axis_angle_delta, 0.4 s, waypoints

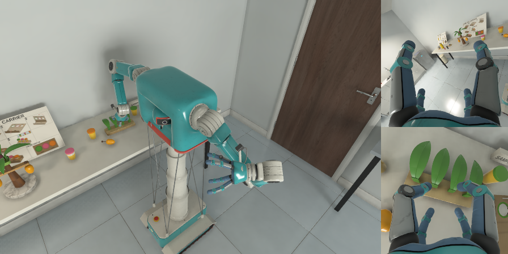R 121 -543 113, -4 -62 -79, -88 39 -26, 66, tips 0 -40 123, 39 0 123, 0 40 123, -40 0 123. L 188 468 522, 72 -69 -13, -66 -73 21, 126, tips 0 73 123, 73 0 123, 0 -73 123, -73 0 123. Base. Camera 586 821 1163, -50 -59 -64, -77 63 2

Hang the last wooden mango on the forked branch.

right position: 5.0 3.0 0.2; rotation: 0.75 0.37 0.54 24.7; gripper: 6.6; thumb: 0.0 0.0 0.0; index: 0.0 0.0 0.0; middle: 0.0 0.0 0.0; ring: 0.0 0.0 0.0
left position: 0.0 0.0 0.0; rotation: -0.02 0.00 1.00 0.5
base: 0.0 0.0 0.0
